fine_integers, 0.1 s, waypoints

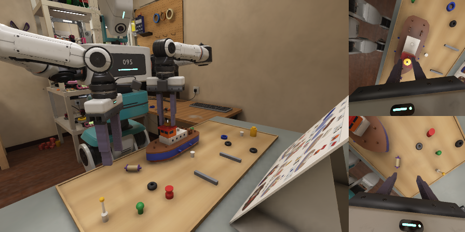R 400 -244 919, 0 0 -100, 64 -77 0, 70. L 400 -18 955, 0 0 -100, 89 46 0, 34. Base. Camera 837 -449 1161, -65 70 -29, 74 67 -3
40014,-24407,91909,29534,10621,0,7014,39982,-1787,95474,16334,26834,14,3367,0,0,0

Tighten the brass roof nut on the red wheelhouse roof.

39978,-24347,91898,29577,10514,-47,7014,40071,-1815,95505,6935,30640,14,3367,37,-6,-3
